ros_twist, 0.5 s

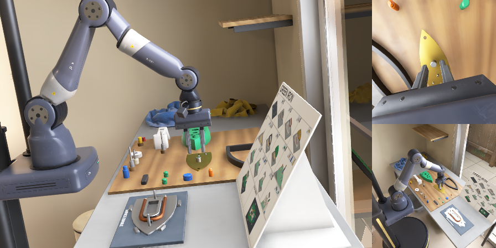R 527 -42 856, 0 0 -100, -100 1 0, 31. Base. Camera 591 -1496 1269, -6 97 -22, 99 3 -12

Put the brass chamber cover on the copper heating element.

twist: {linear: {x: 0.003, y: 0.012, z: -0.013}, angular: {x: 0.00, y: 0.00, z: 0.00}}
gripper: {position: 0.031}
cmd_vel: {linear: {x: 0.000, y: 0.000}, angular: {z: 0.000}}
